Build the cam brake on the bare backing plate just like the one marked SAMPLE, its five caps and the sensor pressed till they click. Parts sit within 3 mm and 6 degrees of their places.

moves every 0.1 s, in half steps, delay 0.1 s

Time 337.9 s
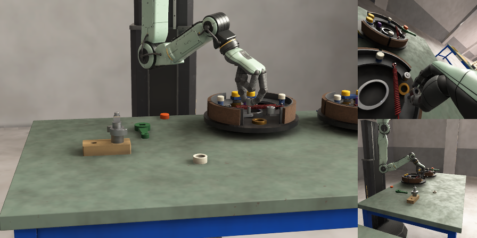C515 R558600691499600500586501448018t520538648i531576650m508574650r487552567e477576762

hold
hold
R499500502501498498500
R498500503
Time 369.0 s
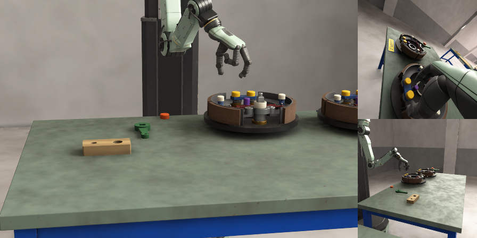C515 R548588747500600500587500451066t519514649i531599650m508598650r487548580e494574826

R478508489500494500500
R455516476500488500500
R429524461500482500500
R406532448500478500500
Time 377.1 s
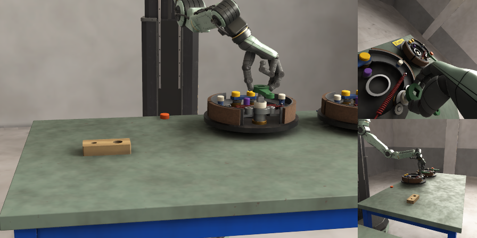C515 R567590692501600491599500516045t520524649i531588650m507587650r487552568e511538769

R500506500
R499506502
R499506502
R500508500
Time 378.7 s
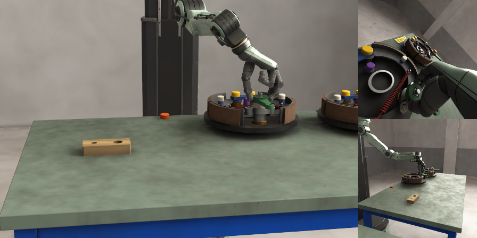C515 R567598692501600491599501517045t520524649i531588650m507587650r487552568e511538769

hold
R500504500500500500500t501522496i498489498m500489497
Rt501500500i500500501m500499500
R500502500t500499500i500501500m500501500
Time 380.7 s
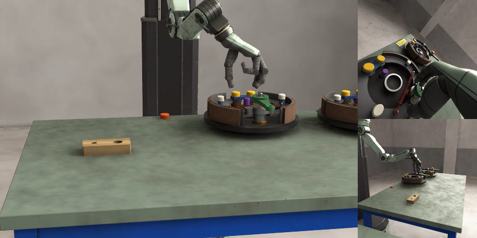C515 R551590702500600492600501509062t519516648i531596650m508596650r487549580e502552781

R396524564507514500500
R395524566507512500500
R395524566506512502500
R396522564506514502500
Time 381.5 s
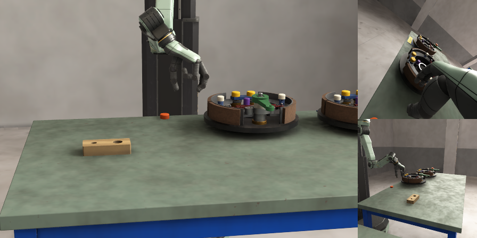C515 R505599732501600497599499488062t519516648i531596650m508596650r487549580e483571812

R420558549506510502500
R449572531503506502500
R475572513502504501500
R491556506
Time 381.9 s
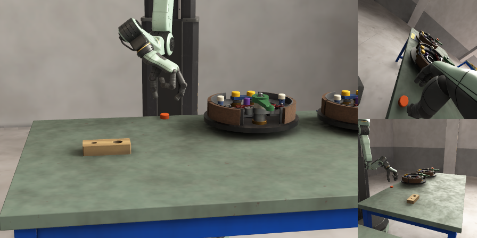C515 R489611743501600499598499481062t519516648i531596650m508596650r487549580e481574824

R499532502
R502514501
hold
hold
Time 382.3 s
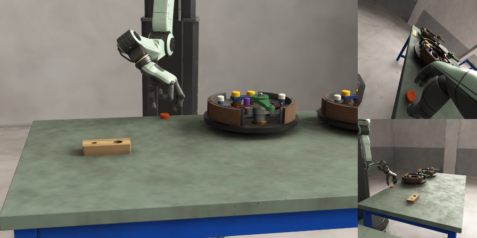C515 R488619744501600500598499480062t519516648i531596650m508596650r487549580e481574826

hold
R498510499t500503500i500497500m500497500
R498520499t500505500i500495500m500495500
R498522499i500495500m500495500
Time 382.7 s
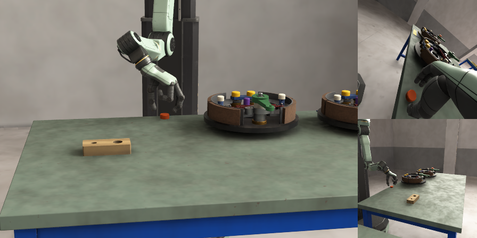C515 R488621743500600500598500480059t519517648i531594650m508595650r487549580e481574826

R499520502499500502500t500504500i500495500m500495500
R500516500t500504500
R500512500m500499500
R500506500t501511499i500495499m500495499r500500497
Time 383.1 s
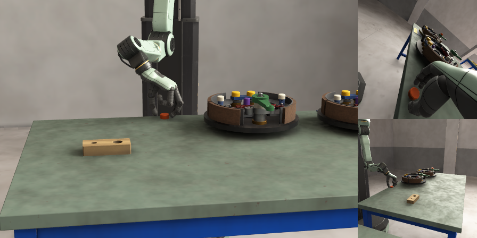C515 R487625743500600500598500480048t519522648i531589650m508589650r487549580e481574827

Rt500501500i501500500m500499500r500499500
Ri500501500m500501500r500500501
R500500500
Rt500501500i500499500m500499500
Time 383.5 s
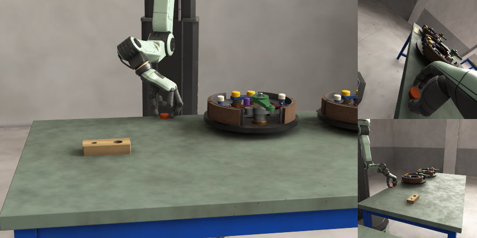C515 R487626743500600500598500480044t519525648i531588650m508588649r487548580e481574827

Rt500504500i500496500m500496500
Rm500496500
Rt500504500i500496500m500496500
Rt500503500i500496500m500496500
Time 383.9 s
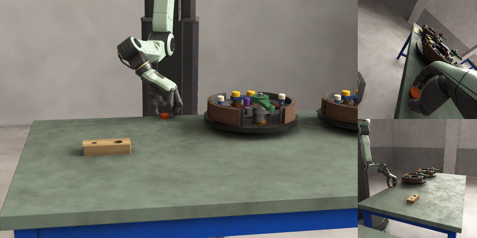C515 R487626743500600500598500480038t520528648i531585650m508585649r487549580e481574827

Rt500503500i500496500m500496500
Rt500503500i500496500m500496500
Rt500503500i500496500m500496500
Rt500504500i500496500m500496500
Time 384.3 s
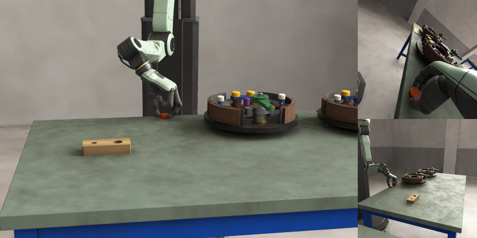C515 R487626743500600500598500480030t520531649i531580650m508580650r487549580e481574827

Rt500499500i500501500m500496500
Rt501510498i499496499m500496499r500500498
Rt502522494i498490497m499492496r500500496
Rt502524493i498489497m499491496
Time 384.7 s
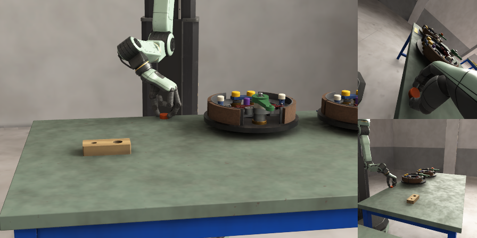C515 R487626743500600500598500480027t520532649i531579650m508578650r487549579e481574827

R500496500t501520494i499490497m500492496r500500496
R500488500t501520494i499489497m500491496r500500497
R500476500r500500497
R503460500m500490497r500500497
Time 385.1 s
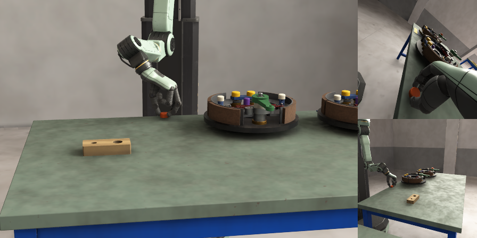C515 R487624743500600499598500480025t519534648i531578650m508578649r487549574e481574827

R508432496
R520408487m500491497r500501497
R546410470t502522494i498489497m500490496r500501497
R575426451t503525492i498487496m500488495
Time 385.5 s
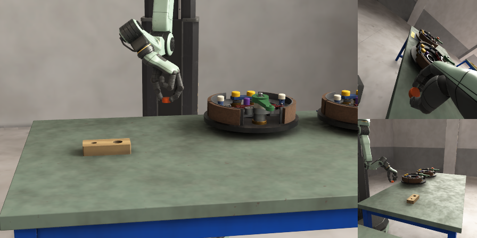C515 R491608741499600499598500480025t519534648i531578650m508577649r487549570e481574824

R595450442503498500500t503527491i498486496m499487495r500501498
R604468436t502516494i499491498m499492498
R607476433t501509497m500495499r499502499
R586480447t498484507i501506503m501507505r500498512
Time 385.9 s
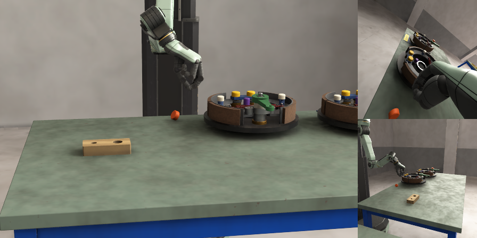C515 R511598728499600501598501481000t521555642i530567647m507565645r487551568e484570811

R542488474t498487507i501503503m501504505
Rt498492505i501501502m500501504
Rt500503501i500496500m500496500
R499500502500500500500t500506500i500494500m500494500
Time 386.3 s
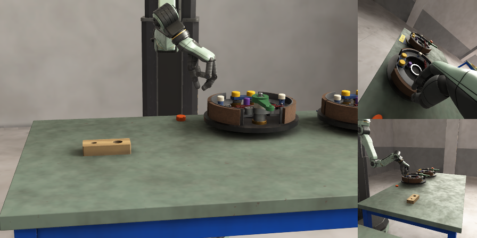C515 R520595723499600501598501481006t519544649i531570650m508568650r487548580e488567804

Rt500505500i500495500m500495500
Rt500498500i499500500m500502500
R490512507t500493500i500505500m500507500
R473528519t500490500i500509500m500510500
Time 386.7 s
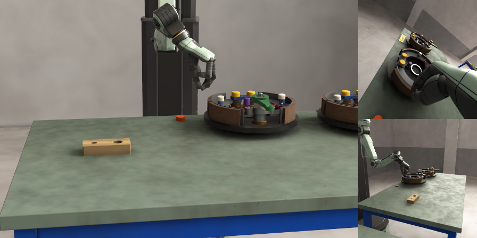C515 R520596723499600501598501481000t519548649i530566650m508565650r487548580e488567804

R455550533t500489500i500511500m500511500
R439566544498500499500t500489500i500511500m500511500
R438572545t500488500i500511500m500511500
R446570542498502499500t500488500i500511500m500511500
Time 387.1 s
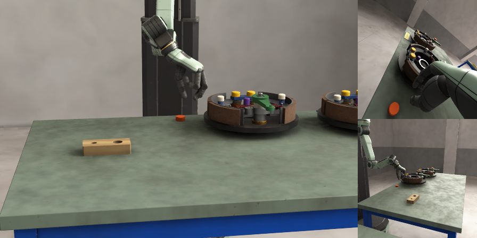C515 R509608731500600500598500481026t519534649i531579650m508579650r487548580e485571813

R463558529i500508500m500508500
R481542515
R492522504
R497508500
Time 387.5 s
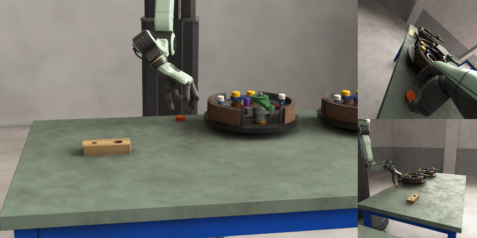C515 R502619737501600500598499480045t519524649i531588650m508589650r487548580e483573822

hold
hold
R502510501
R503520500
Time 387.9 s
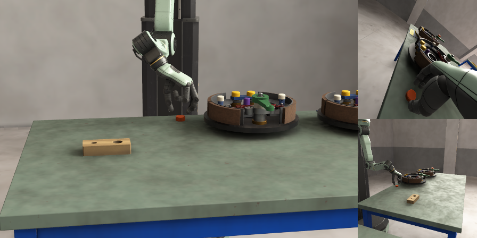C515 R502620736500600500598500480046t519524649i531588650m508589650r487548580e483573822

R503522500
R503520500
R500516500
R500512500
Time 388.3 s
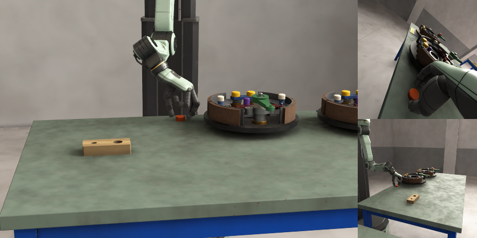C515 R502625736500600500598500480046t519524649i531588650m508589650r487548580e484573822

R500508500
hold
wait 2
Rt500505500i500496500m500496500
Rt500507500i500495500m500495500
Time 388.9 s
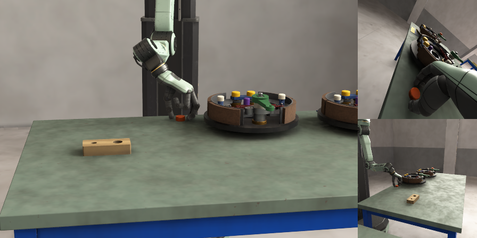C515 R502626736500600500598500480046t519524649i531588650m508589650r487548580e484573822

Ri500495500m500495500
Rt500505500i500495500m500495500
Rt500504500i500495500m500495500
Rt500504500i500495500m500495500
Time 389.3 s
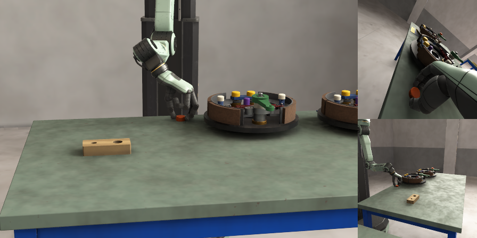C515 R502626736500600500598500480033t519531649i531582650m508583650r487548580e484573822

Rt500500499i500499500m500495500
Rt501506498i500497499m500497499r500500499
Rt502518495i499492498m500493497r500500497
Rt502523494i499490497m499492496r500500496
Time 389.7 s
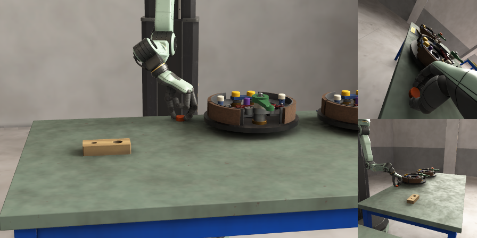C515 R502626736500600500598500480028t519532648i531580650m508578650r487548580e484573822

R500496500i498490497m499491496r500500496
R500492500i498489497r500500497
R500482500t502521494i498488497r500500497
R500470500t502522494m500490497r500500497
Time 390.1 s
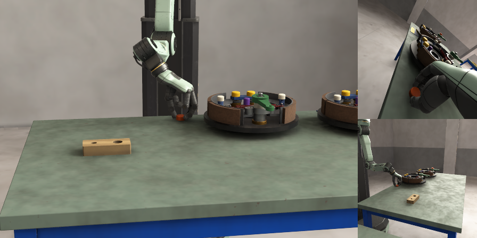C515 R502625736500600500598500480025t519534648i531579650m507578649r487549575e484573822

R504448498t502523493m500490496r500501497
R510418493r500501497
R530406480t502524492i498486496m500489495r500501497
R556416462503498500500t503527491i498485495m500488495r500501497
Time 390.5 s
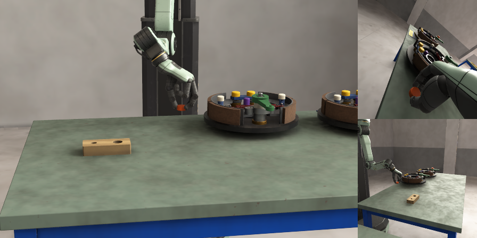C515 R503613736500600499598500480025t519535648i531579650m508578649r487549571e484573820

R581436446t503529490i498484495m500487495
R597456436r500501498
R601466434r500501499
R601470434
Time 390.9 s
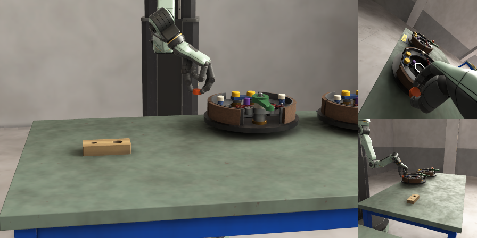C515 R519598725500600501598501481025t519535648i531579650m508578649r487551568e487568806

R601470434498500499500
R602470432
R602472432
R602472432
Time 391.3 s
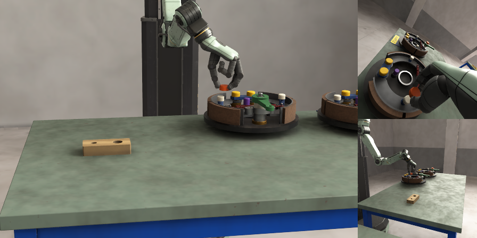C515 R542592710499600501598501481025t519535648i531579650m508578649r487551567e497560790

R596476437
R584484446497498498500
R560498460
R531514476
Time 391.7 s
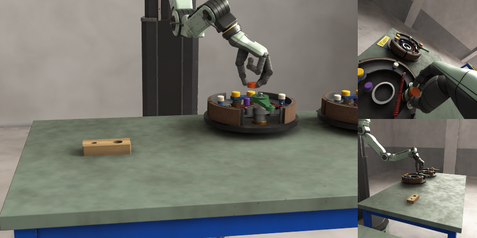C515 R562587696499600502598501482025t519535648i531579650m508578649r487551567e508546776

R510518490
R501510498
hold
hold
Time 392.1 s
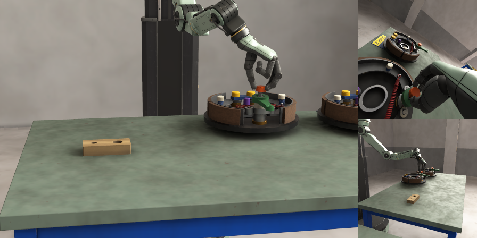C515 R567589692500600501598500482025t519535648i531579650m508578649r487551567e510543773

R498502499
hold
R497502498
R496504499500502500500t505529490
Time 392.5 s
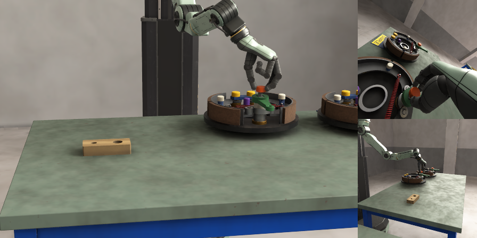C515 R567590692500600500598500482025t519535648i531579650m508578649r487551567e510544774

R496508499
R498510499
R500510500
R500508500
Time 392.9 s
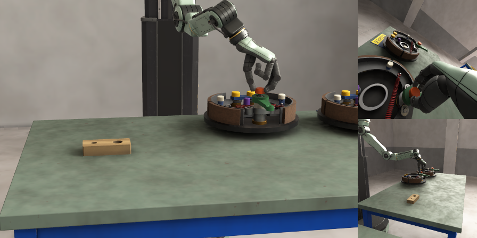C515 R566591692500600500598500481025t519535648i531579650m508578649r487551567e509544774

R500510500
R500510500
R500510500
R500510500
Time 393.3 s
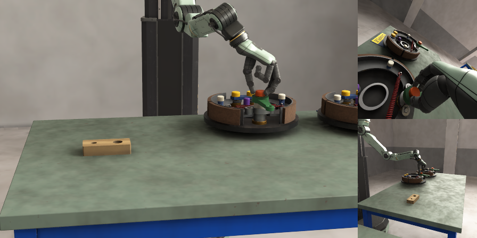C515 R566593692500600500598500481025t520535648i531579650m508577649r487551567e509544774

R500514500
R500518500
R500522500
R500522497
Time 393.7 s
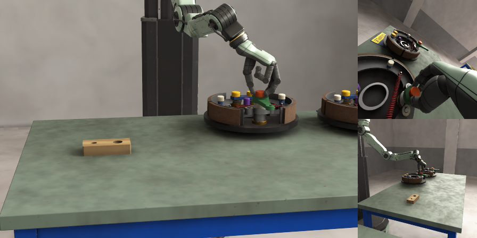C515 R566594692500600500598500481024t520535648i531579650m508577649r487551567e509544774

R500522497
hold
hold
Rt501515496i499493498m500494498
Rt499500500i500499500m500499500
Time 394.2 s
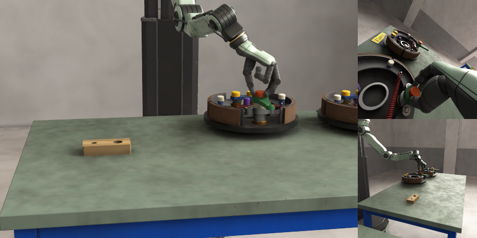C515 R566594692500600500598500481025t520534648i531579650m508577649r487551567e510544774

R498520499t500499500i500501500m500501500
R498512499
R497492500t500501500i500502500m500501500
R498468499t500500499m500501500
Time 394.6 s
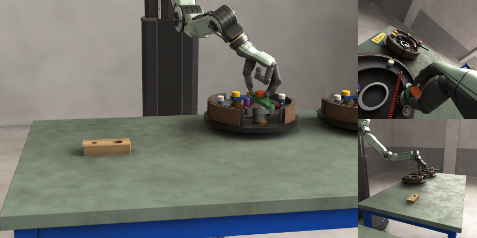C515 R566594692501600500598500481029t520532649i532580650m508579649r487551567e509544774

R501436498499500502500t500496500i499505500m500505500r500500501
R500416500t500491500i499508500m500509500r500498506
R499414502t500489500i500510500m500511500r500499506
R500418500t500489500i500510500m500511500r500499507
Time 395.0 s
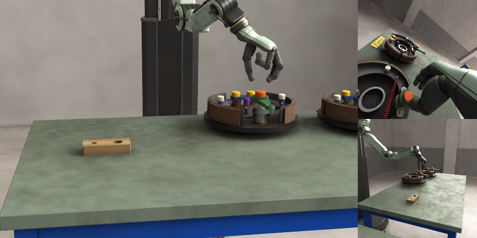C515 R566580692500600499598500481041t520526649i531587650m508586649r487550571e510543773

R501434498t500489500i500511500m500511500r500499506
R500454500t500489500i500511500m500511500r500499505
R500474500t500489500i500511500m500511500r500499503
Ri500506500
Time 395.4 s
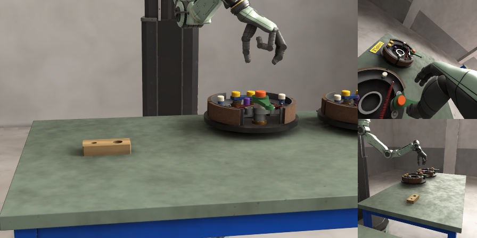C515 R566567692500600500598500481069t520512649i531601650m508600649r487549578e511539770

Ri500503500r500500501
hold
hold
hold
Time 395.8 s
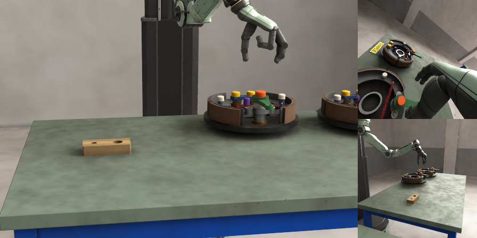C515 R566567692500600500598500481080t520507649i531605650m508606649r487549580e511539769

hold
hold
hold
hold
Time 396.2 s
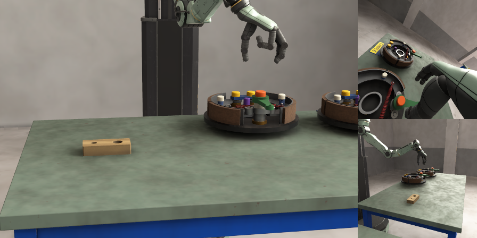C515 R566567692500600500598500481080t520507649i531605650m508606649r487549580e511539769

done
